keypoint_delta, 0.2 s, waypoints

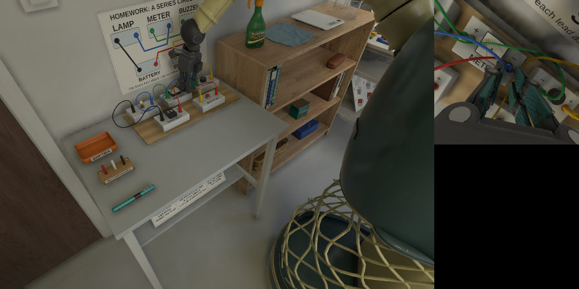R -123 579 905, -18 98 9, 51 1 86, 20. Base. Camera 647, 0 72 70, 100 0 0

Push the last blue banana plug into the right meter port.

R496499504511503493511503493 B500500500
